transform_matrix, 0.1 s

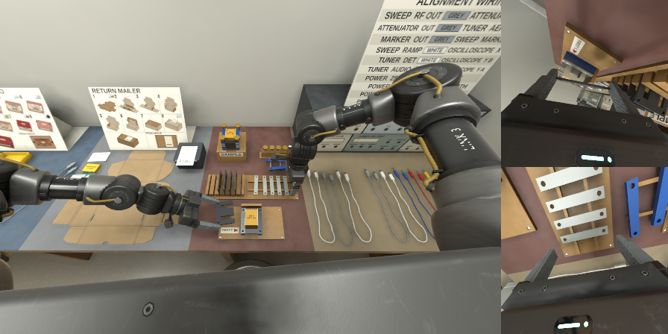R 478 -203 59, 0 0 -100, 100 -8 0, 110. L 350 103 82, -7 -80 -60, 97 10 -24, 95. Base. Head -4 54. Camera 123 -5 670, 58 -5 -81, -8 -100 0
right matrix: 0.084 0.996 0.005 0.478 0.996 -0.084 0.002 -0.203 0.003 0.005 -1.000 0.059; gripper: 0.110
left matrix: -0.246 0.967 -0.066 0.350 0.593 0.097 -0.799 0.103 -0.766 -0.236 -0.598 0.082; gripper: 0.095
base: 0.000 0.000 0.000
head: -0.077 0.944

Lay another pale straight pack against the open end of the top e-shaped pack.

right matrix: 0.084 0.996 0.005 0.478 0.996 -0.084 0.003 -0.203 0.003 0.005 -1.000 0.059
left matrix: -0.013 0.998 -0.065 0.341 0.583 -0.045 -0.811 0.093 -0.812 -0.049 -0.581 0.056; gripper: 0.084
